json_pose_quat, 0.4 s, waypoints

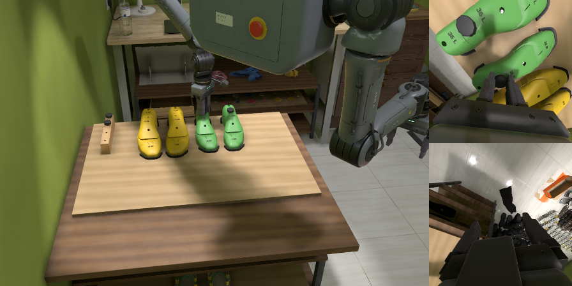R 425 -277 162, 0 0 -100, 0 -100 0, 94. L 235 436 106, 0 0 -100, -98 -20 0, 26. Base. Camera -768 -568 892, 61 57 -55, 68 -73 -1
{"right": {"position": [0.425, -0.277, 0.162], "rotation": [0.000, 1.000, 0.000, 0.000], "gripper": 0.094}, "left": {"position": [0.235, 0.436, 0.106], "rotation": [0.000, 0.775, -0.632, 0.001], "gripper": 0.026}, "base": [0.000, 0.000, 0.000]}

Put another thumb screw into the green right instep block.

{"left": {"position": [0.235, 0.438, 0.105], "rotation": [0.000, 0.676, -0.737, 0.001], "gripper": 0.000}}
